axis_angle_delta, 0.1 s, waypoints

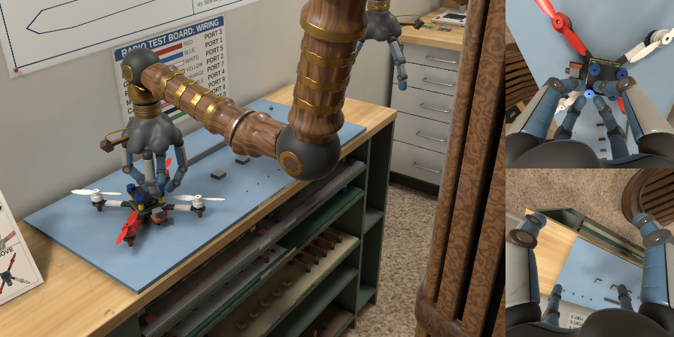R 602 -353 1061, 0 0 -100, 0 100 0, 195, tips 0 -110 179, 109 0 179, 0 109 179, -109 0 179. L 578 339 955, 0 0 -100, 58 82 0, 26, tips 0 23 178, 23 0 179, 0 -23 179, -23 0 179. Base. Camera -449 736 1598, 73 -47 -49, -55 -83 -3

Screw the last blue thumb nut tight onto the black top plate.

right position: 0.0 0.0 0.0
left position: -0.1 0.0 0.0; rotation: 0.00 0.01 1.00 46.0; gripper: 2.8; thumb: 0.0 0.1 0.1; index: 0.0 0.0 0.0; middle: 0.0 0.0 0.0; ring: 0.1 0.0 0.0
base: 0.0 0.0 0.0
